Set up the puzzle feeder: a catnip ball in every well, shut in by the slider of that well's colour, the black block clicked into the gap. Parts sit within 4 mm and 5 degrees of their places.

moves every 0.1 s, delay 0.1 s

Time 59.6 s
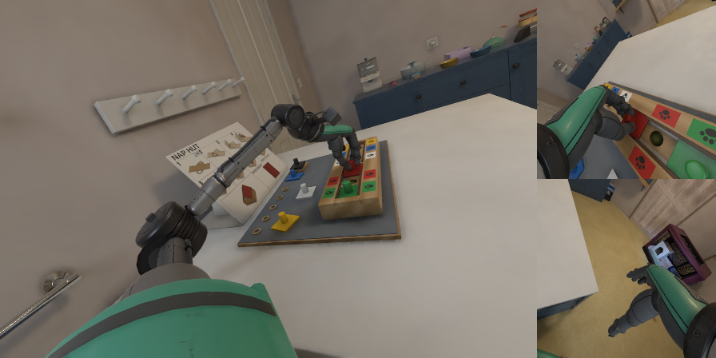C518 R573510242499600500594501533096t515488623i521606624m504606625r487607622l472604602e568505162 L535555391510599509417513446010t515467625i524444626m506442626r490457556l478459551e438537340 E572511

hold
hold
hold
L496500493
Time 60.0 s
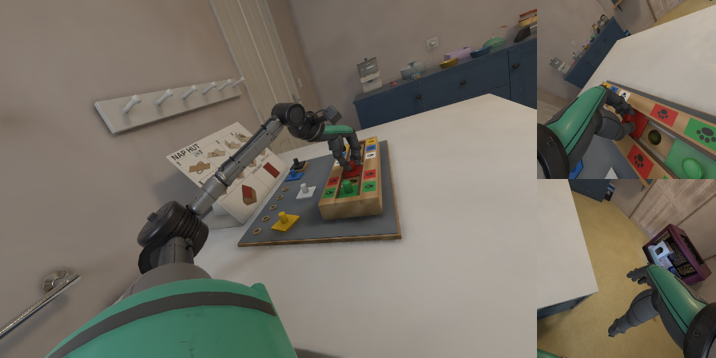C518 R573509242499600500594501533096t515488623i521606624m504606625r487607622l472604602e568505162 L535555391509599508417512446010t515468625i524444626m506442626r490457556l478459551e438537341 E572511

L492499485
L489499477
L488499474
L489500477499500500500
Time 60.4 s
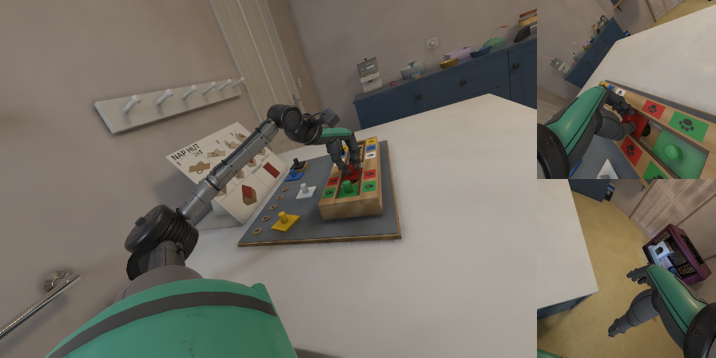C518 R573509242499600500594501533096t515488623i521606624m504606625r487607622l472604602e568505162 L532555384509599509417512446010t515468625i524444626m506442626r490457556l478459551e434537338 E572511

L492499484t502487496i498508497m500506497
L496500492t502488496i499507497
hold
Li498506498
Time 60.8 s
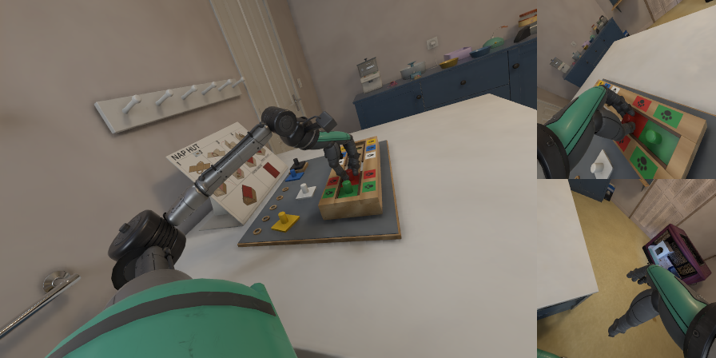C518 R573509242499600500594501533096t515488623i521606624m504606625r487607622l472604602e568505162 L529555379509599508417512446009t515467625i525444626m507442625r490457556l478459551e429536335 E572511

hold
L500499499
L499499498
L498499496
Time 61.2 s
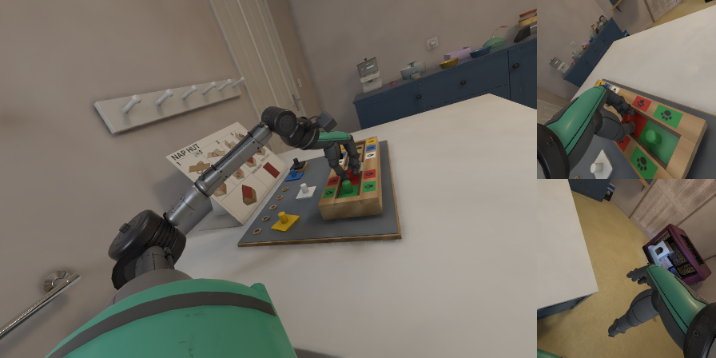C518 R573509242499600500594501533096t515488623i521606624m504606625r487607622l472604602e568505162 L529555379509599508417512446010t515467624i524444626m507442625r490457556l478459551e429536335 E572511

hold
Lt502488496i498509497m499508496
Lt502487496i498510497m499510496
Lt502486496
Lt502487496i498510496
L498499496m500510495
L497499495i498510496
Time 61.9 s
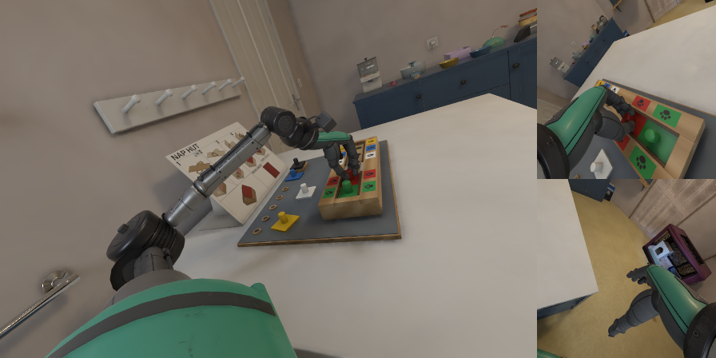C518 R573509242499600500594501533096t515488623i521606624m504606625r487607622l472604602e568505162 L529555378509599508417512446009t516465624i524443627m506440626r490457556l478459551e428536335 E572511

hold
hold
Lt501490497m500512495
hold
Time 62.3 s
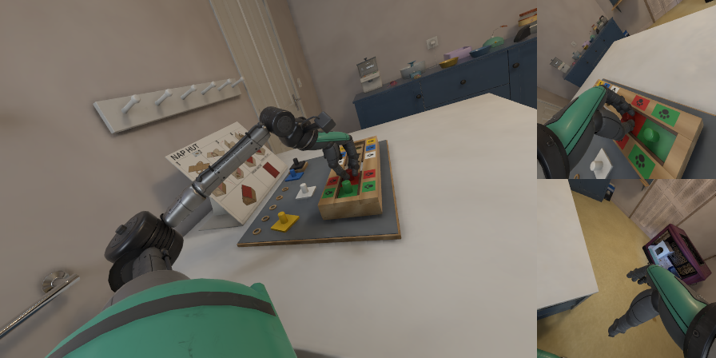C518 R573509242499600500594501533096t515488623i521606624m504606625r487607622l472604602e568505162 L528555377509599508417512446007t516463624i524444626m506437626r490457556l478459551e427536334 E572511

Lt500493498i498507498m500509497
L499499498t500498499i499502499m500503499
L499498499t500501500i500499500m499500500
Lt500502500i500498500m500499499
Lt500502500i500498500m500499499
Lt500503500i500497500m500499499
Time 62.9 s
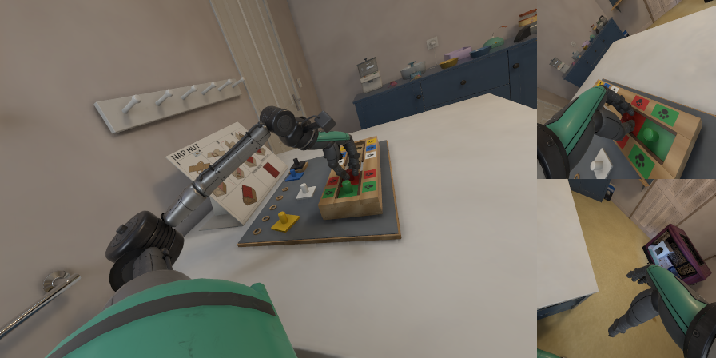C518 R573509242499600500594501533096t515488623i521606624m504606625r487607622l472604602e568505162 L528555377509599508417512446012t516465624i525441626m506434627r490457556l478459551e428536335 E572511

L500499500t500506500i500493499m500496499r500501501l500501501
L500497500t500512501i501484499m500491499r500501502l501503503
L500494500t499511501i499486499m500491499r500502506l501502505
L498488500i499492500m500496500r500501504
L495483500t499504500i499499500m500501500r500501506l500500503
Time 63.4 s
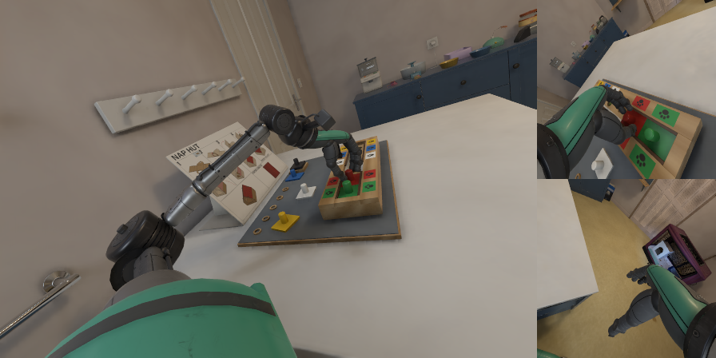C518 R573509242499600500594501533096t515488623i521606624m504606625r487607622l472604602e568505162 L528554377509599508417512446032t516475624i525429625m506427626r490458558l479461553e428536335 E572511

L484481498501497500500r500501505e494502496
L471483496501493499500l500500502e483501488
L458488494501489498500e469502477
L450494493501486498500r500500501l500500502e462501468
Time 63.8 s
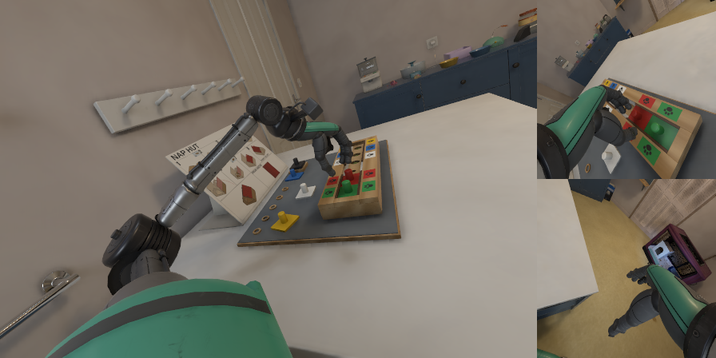C518 R573509242499600500594501533096t515488623i521606624m504606625r487607622l472604602e568505162 L522547377509599509419513442036t515478624i524427625m506427626r490460565l478461557e425536333 E572511

L447499492502485498500e462503463
L447500492502484498500l500500502e465505460
L448500492501484498500l501500501e468507459
L449503493501485499500e473511460
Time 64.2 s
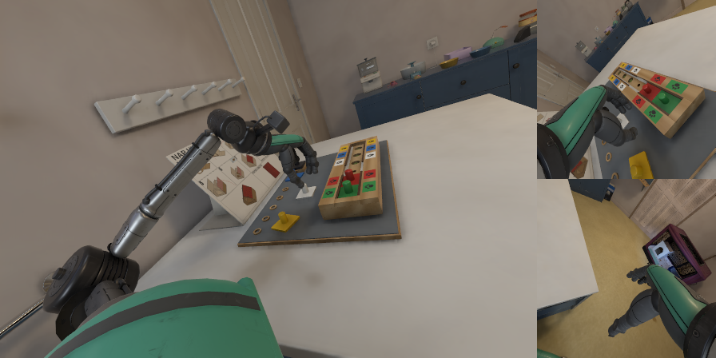C518 R573509242499600500594501533096t515488623i521606624m504606625r487607622l472604602e568505162 L502546374511598514434517427036t515479624i524427625m506427626r490460566l478461559e410537318 E572511

L458512494501488499500e481521467
L469522496501490499500e489532476
L483524498500494499500e497530487
L494520500e499519493
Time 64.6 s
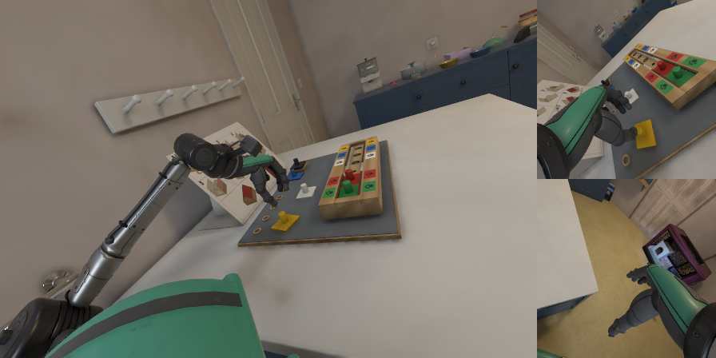C518 R573509242499600500594501533096t515488623i521606624m504606625r487607622l472604602e568505162 L483552371510598518450520416036t515479624i524427625m506427626r490460566l479461559e401549303 E572511

L499511500e500507498
L500503499500500501500
hold
L500500500
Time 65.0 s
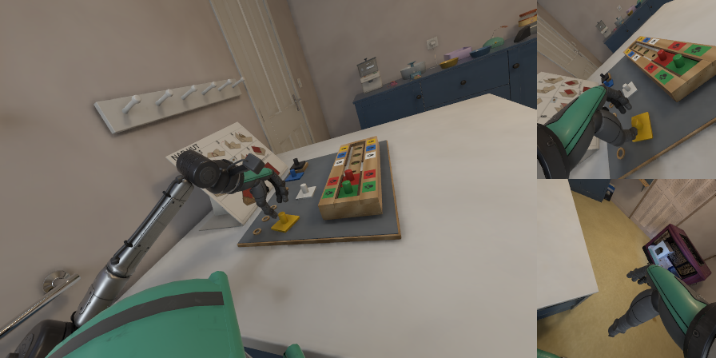C518 R573510242499600500594501533096t515488623i521606624m504606625r487607622l472604602e568505162 L483557371510598517450520415036t515479624i524427625m506427626r490460566l479461559e401551302 E572511

hold
hold
L500509500t500495500i500505500m500505500
L500518500
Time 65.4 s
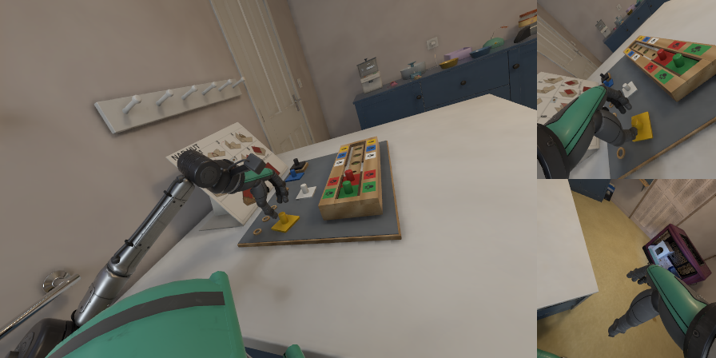C518 R573510242499600500594501533096t515488623i521606624m504606625r487607622l472604602e568505162 L483557371510598517450520415036t515478624i524427625m506428626r490460566l479461559e401551302 E572511

L500519500m500506500
L500513500500499499500t500496500i500505500m500506500
L500507500t500496500i500505500m500506500
L500502500500500500500t500496500i500505500m500506500
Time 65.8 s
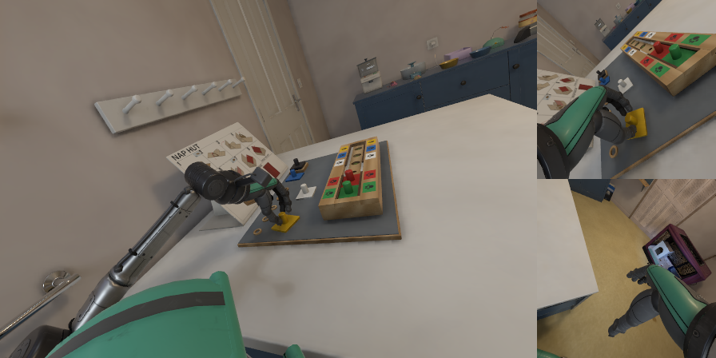C518 R573510242499600500594501533096t515488623i521606624m504606625r487607622l472604602e568505162 L483563371510598517451520415025t515473624i524433625m506434626r490460566l479461559e400552300 E572511

L500500500t500496500i500505500m500506500
Lt500496500i500505500m500506500
Lt500496500i500505500m500506500
L500497500t500501500i500505500m500501499
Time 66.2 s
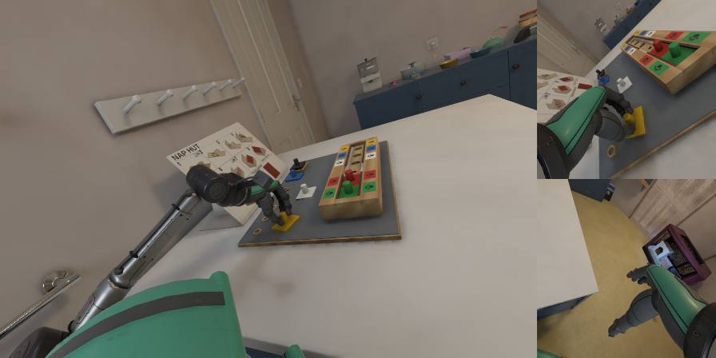C518 R573510242499600500594501533096t515488623i521606624m504606625r487607622l472604602e568505162 L483564371510598517451520415014t515469624i524439625m506441626r490460566l479461559e400552299 E572511

L500489500t500497499i499501499m500502498e502501505
L500479500t500491498i499503499m500504498r500500499l500500499
L501464500499499500500t501485496i499504498m500506498r500500497l500500497
L504455502498498500500t501488497i499504499m500505499l501500497
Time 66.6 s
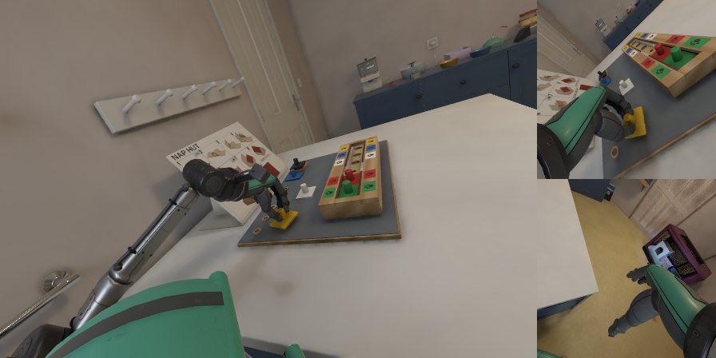C518 R573509242499600500594501533096t515488623i521606624m504606625r487607622l472604602e568505162 L483558371510598517451520415011t515468624i524441625m506443625r490460565l479461559e401550303 E572511

L517461507498497499500i499505498m500506498r500500497
L532475513497495499500r500500497l501499498e525479543
L545489519495493500500i499506498l500500498e534479549
L552496522494492500500t501487496m499506497r500500497l500500498e541481549
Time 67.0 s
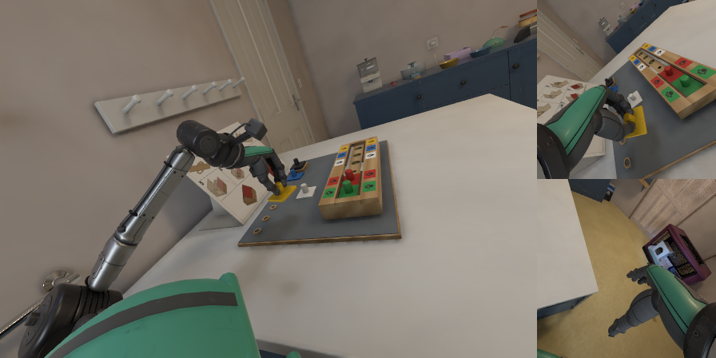C518 R573509242499600500594501533096t515488623i521606624m504606625r487607622l472604602e568505162 L489545374510598515455517413010t515468624i524441625m507443626r490460562l479461556e407544314 E572511

L555500523494492500500i499506498r500500497l500500498e547484546
L555499523495491499500t501485495i499507498m499507497l500499498e553491543
L554499523495491499500r500499497l500499498e557497538
L554501522495492499500
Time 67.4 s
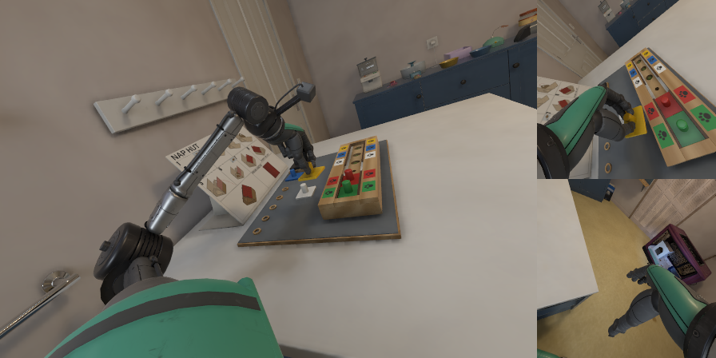C518 R573509242499600500594501533096t515488623i521606624m504606625r487607622l472604602e568505162 L511544383509599506465509407009t516467624i524441625m506444625r491460559l479460553e426537334 E572511

L551506521496493500500l500499499
L545509519497494500500t500487496i498508497r499499499l500499499
L529514513498495499500
L514516506
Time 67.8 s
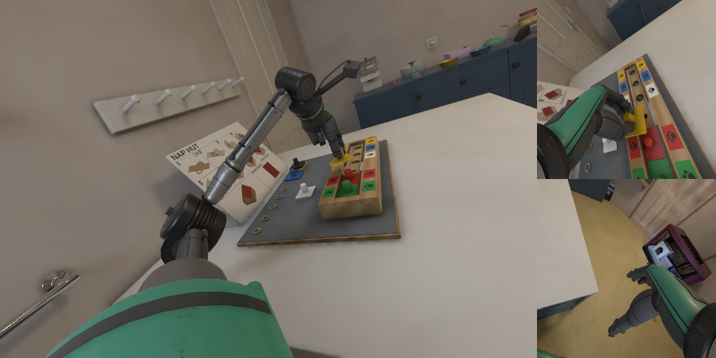C518 R573509242499600500594501533096t515488623i521606624m504606625r487607622l472604602e568505162 L531545391509600500475502403009t516466624i525441625m506444625r490459557l478459552e449538344 E572511

L503511502r500498499
Lt500491497i498505498m500504498
hold
hold
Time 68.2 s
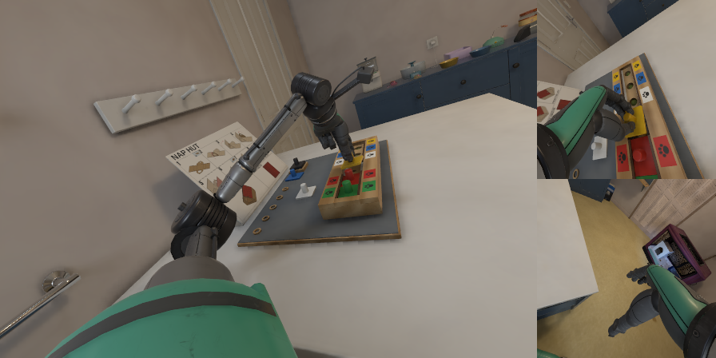C518 R573509242499600500594501533096t515488623i521606624m504606625r487607622l472604602e568505162 L535550393510600499477501403009t515467624i524441625m506444625r490457556l478459551e452539345 E572511

L499501500497498500500t500490497
L499503500494496501500
L499504500
L499504500
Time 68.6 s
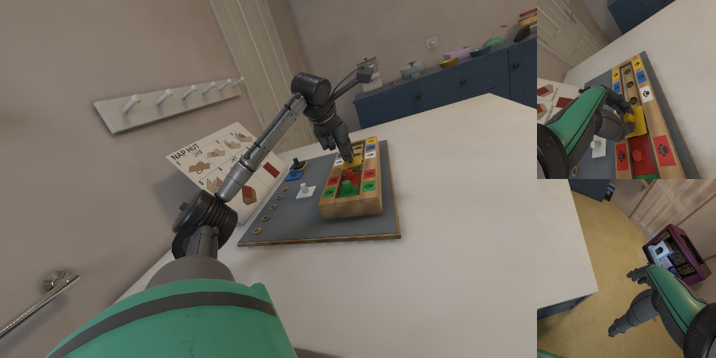C518 R573509242499600500594501533096t515488623i521606624m504606625r487607622l472604602e568505162 L535551393509599495480496402010t515467624i523441625m506444625r490457556l478459551e453539345 E572511

L497503501
L497501501500500501500
L499502501501500505500
L503503500502500508500
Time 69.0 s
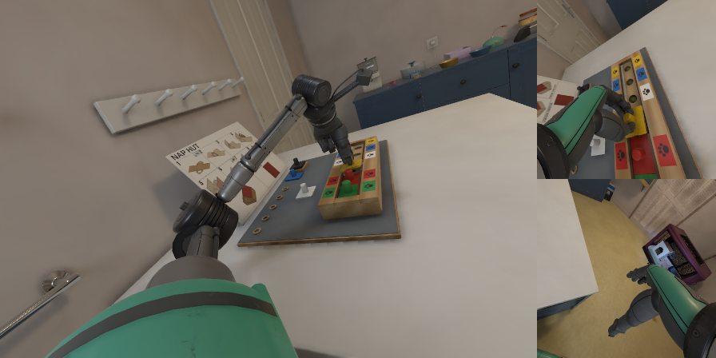C518 R573509242499600500594501533096t515488623i521606624m504606625r487607622l472604602e568505162 L534552393508599494481496402010t515467624i523441625m506444625r490457556l478459551e453539345 E572511

L505504500504500508500
L504504501505500505500
L502504500508501500500
L500503499510500497500
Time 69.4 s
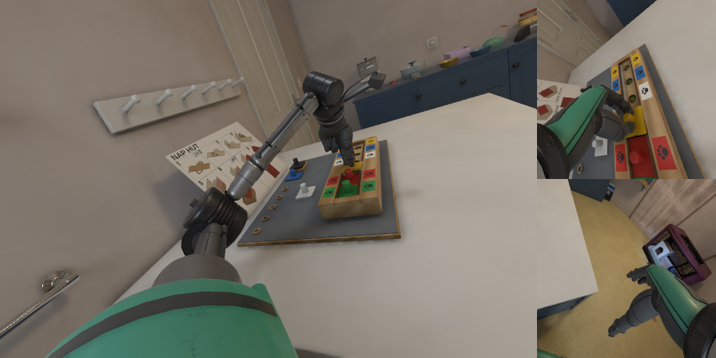C518 R573509242499600500594501533096t515488623i521606624m504606625r487607622l472604602e568505162 L535554394499600499481499402010t515467624i523441625m506444625r490457556l478459551e457540346 E572511

L500502499509500496500
L501502501506500497500
hold
hold
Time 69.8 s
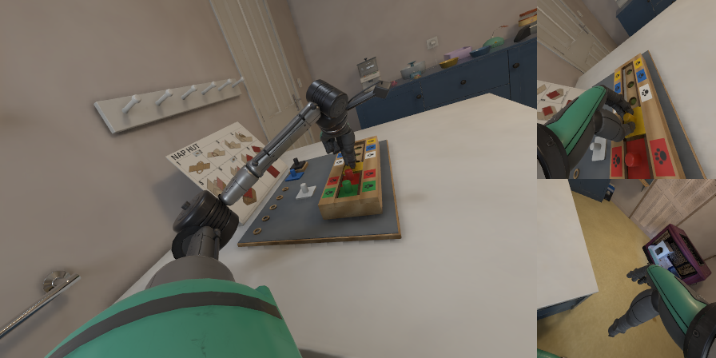C518 R573509242499600500594501533096t515488623i521606624m504606625r487607622l472604602e568505162 L536555394503599511481511402010t515467624i523441625m506444625r490457556l478459551e452540345 E572511

hold
L504499509t499490497m500503499
L509499519
L514500529
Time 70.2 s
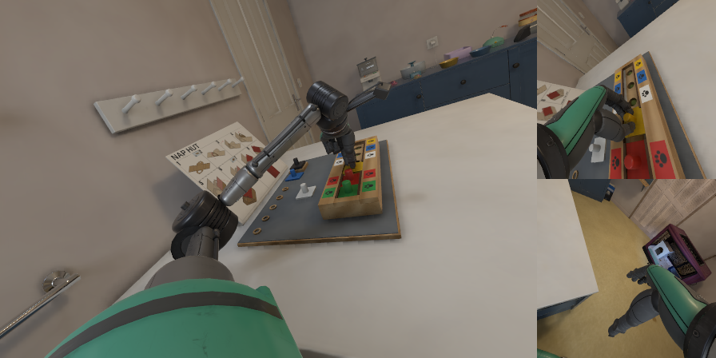C518 R573509242499600500594501533096t515488623i521606624m504606625r487607622l472604602e568505162 L537555397503599511481512403010t515467624i523441625m506444626r490457556l478459551e455540346 E572511

L516500535501500500500
L518499538t500488496i499507498m500505498
L518498539t500486496e534499501
L518499539i499508498
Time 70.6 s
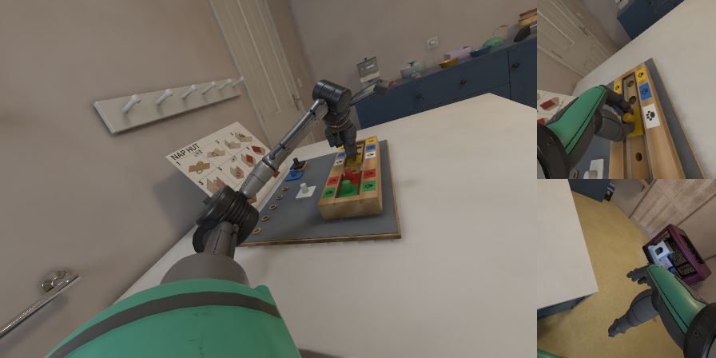C518 R573509242499600500594501533096t515488623i521606624m504606625r487607622l472604602e568505162 L542555409503599511481511403010t515467624i523441625m506444626r490457556l478459551e464542347 E572511

L518498539
L518499538m500506497
L517499536
L513499528
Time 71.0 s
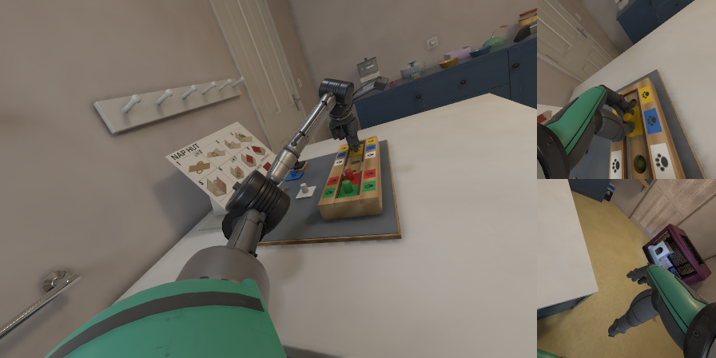C518 R573509242499600500594501533096t515488623i521606624m504606625r487607622l472604602e568505162 L551556427503599510481511402009t514467624i524441626m506444626r490457556l478459551e487538344 E572511

L509499519
L504499510
hold
hold
